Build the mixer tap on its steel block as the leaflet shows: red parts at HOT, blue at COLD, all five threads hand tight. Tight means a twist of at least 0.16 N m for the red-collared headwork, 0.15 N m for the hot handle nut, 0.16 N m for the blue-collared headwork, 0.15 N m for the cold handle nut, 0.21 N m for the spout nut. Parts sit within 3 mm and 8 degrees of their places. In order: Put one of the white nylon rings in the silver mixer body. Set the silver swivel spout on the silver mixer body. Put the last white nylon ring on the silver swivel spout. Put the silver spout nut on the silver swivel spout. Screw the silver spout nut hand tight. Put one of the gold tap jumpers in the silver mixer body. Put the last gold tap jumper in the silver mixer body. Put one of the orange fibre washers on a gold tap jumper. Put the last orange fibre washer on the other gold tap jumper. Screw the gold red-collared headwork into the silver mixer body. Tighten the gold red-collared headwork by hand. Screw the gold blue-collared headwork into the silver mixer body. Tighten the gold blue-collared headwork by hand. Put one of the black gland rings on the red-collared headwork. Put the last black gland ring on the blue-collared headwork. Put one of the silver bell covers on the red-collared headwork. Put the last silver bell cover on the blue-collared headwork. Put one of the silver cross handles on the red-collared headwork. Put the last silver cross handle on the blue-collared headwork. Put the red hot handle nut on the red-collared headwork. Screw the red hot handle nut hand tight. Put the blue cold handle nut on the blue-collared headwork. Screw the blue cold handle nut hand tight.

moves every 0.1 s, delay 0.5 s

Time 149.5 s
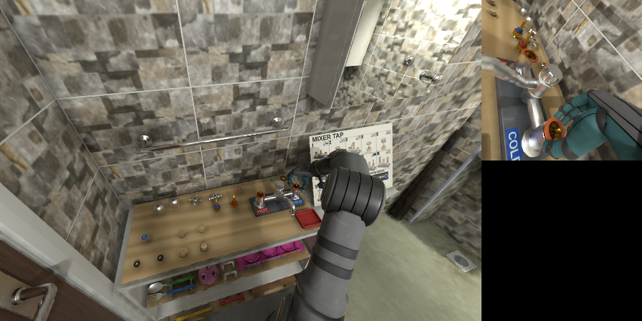C539 R559642385497600503423496564032t513517605i520561605m506562605e551564306

hold
R499501499
hold
hold
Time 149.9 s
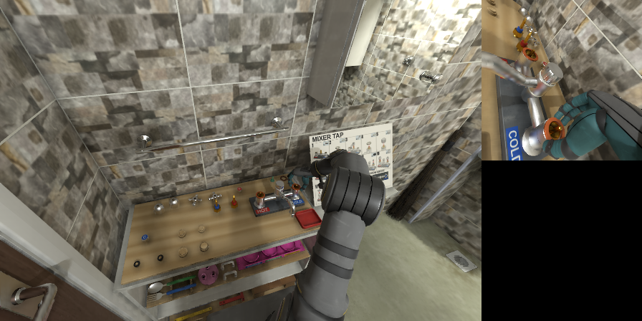C539 R559642386497600503423496564032t513517605i520561605m506562605e551564306

R500501500
hold
R500501501
hold
